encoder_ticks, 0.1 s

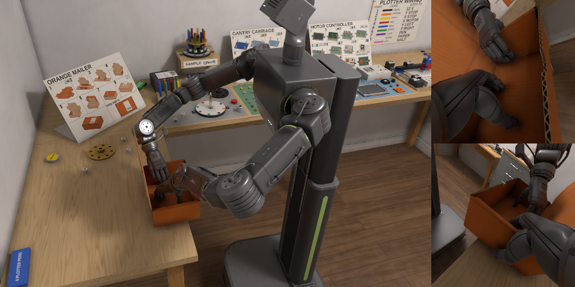R joints 56 31 -75 73 102 -70 -67, 473 -90 869, -17 -4 -98, -19 98 -1, 31, tips 13 23 104, 17 66 105, 3 67 105, -11 64 102, -23 66 92. L joints 71 36 -108 104 38 -36 45, 465 42 864, 0 0 -100, -67 74 0, 66, tips 12 1 105, 17 -76 105, 3 -80 104, -10 -82 102, -24 -82 89. Torso joints 801. Base. Camera 522 986 1769, -18 -80 -57, -98 22 1
2684,2400,1195,2884,3203,1248,1290,31,13,23,104,17,66,105,3,67,105,-11,64,102,-23,66,92,2853,2463,822,3232,2482,1640,2565,66,12,1,105,17,-76,105,3,-80,104,-10,-82,102,-24,-82,89,801,0,0,2048

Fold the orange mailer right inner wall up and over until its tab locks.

2685,2401,1195,2880,3206,1247,1285,13,13,34,101,17,57,104,3,63,104,-11,60,101,-23,63,92,2850,2453,815,3214,2491,1641,2560,69,12,2,105,17,-80,106,3,-80,105,-10,-81,102,-24,-82,89,801,0,0,2048
